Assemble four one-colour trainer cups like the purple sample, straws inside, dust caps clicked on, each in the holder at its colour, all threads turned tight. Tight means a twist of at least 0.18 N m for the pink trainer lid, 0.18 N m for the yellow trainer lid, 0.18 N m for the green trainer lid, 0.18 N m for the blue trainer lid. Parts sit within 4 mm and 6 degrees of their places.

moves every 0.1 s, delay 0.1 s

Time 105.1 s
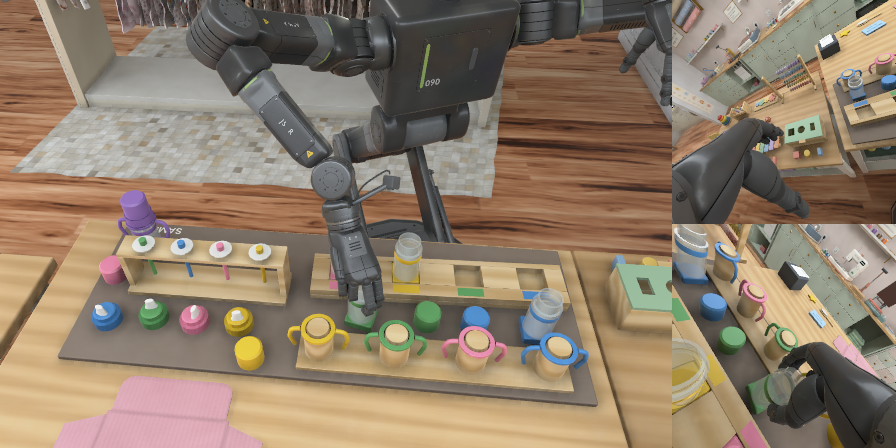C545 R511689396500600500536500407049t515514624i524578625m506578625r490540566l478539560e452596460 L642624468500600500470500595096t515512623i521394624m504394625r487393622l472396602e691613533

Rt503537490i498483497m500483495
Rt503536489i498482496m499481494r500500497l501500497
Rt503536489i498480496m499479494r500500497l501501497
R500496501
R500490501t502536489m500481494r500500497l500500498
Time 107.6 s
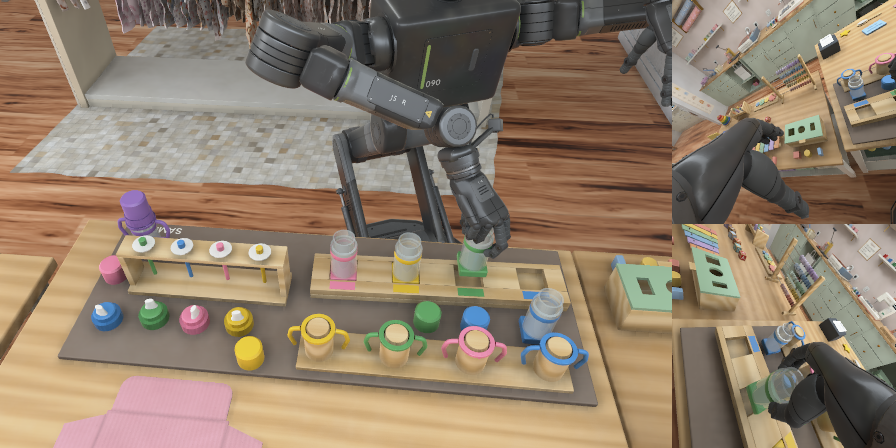C545 R565677417500600500559500419044t515517624i524576625m507577625r490543556l478541551e478596443 L642625468500600500470500595096t515512623i521394624m504394625r487393622l472396602e691613533

hold
R499500500t502526494m499487497
hold
hold
hold
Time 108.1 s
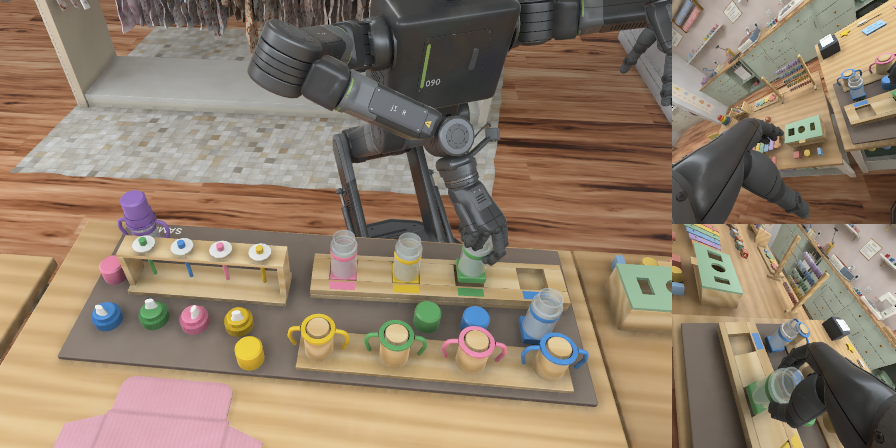C545 R565680417500600500559500419044t515517624i524576625m506577625r490543556l478541551e479598442 L642625468500600500470500595096t515512623i521394624m504394625r487393622l472396602e691613533

R499499501t502525494
R499500501
R499501501
R499502501500501500500m500487496
R499503500
R499504501
R500504501
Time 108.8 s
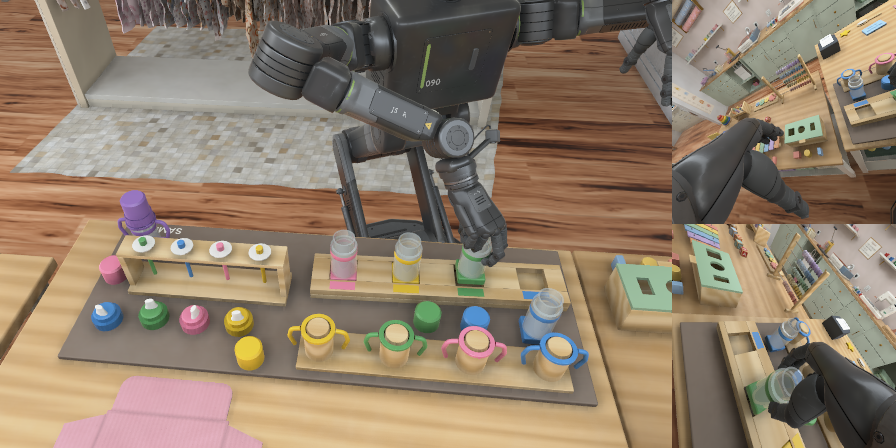C545 R565682417500600500558500419044t515517624i524576625m506577625r490543556l478541551e479599441 L642625468500600500470500595096t515512623i521394624m504394625r487393622l472396602e691613533

R500505501
R499505500
R499505501
R499504501
R499504501
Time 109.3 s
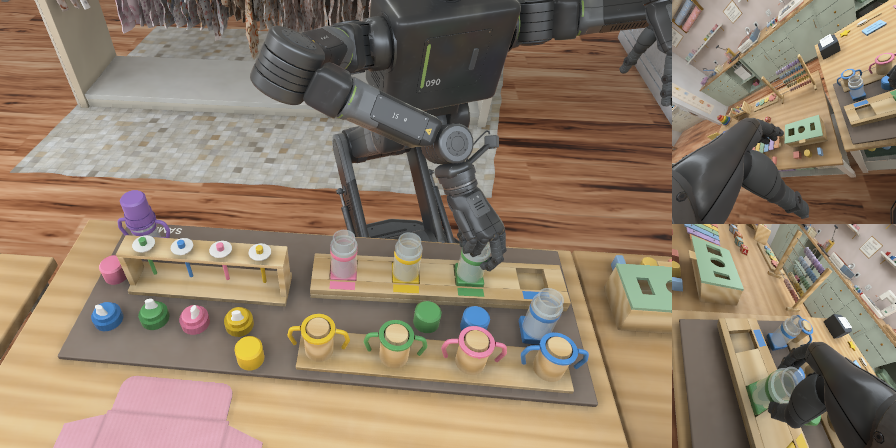C545 R565684417500600500558500419044t515517624i524576625m506577625r490543556l478541551e480601441 L642625468500600500470500595096t515512623i521394624m504394625r487393622l472396602e691613533

R499503501t501513498i499494499m500493498
Rt499500500i500499500m500499500
Rt500499500i500501500m500501500
Rt500499500i500502500m500502500
Rt500499500i500503500m500502500
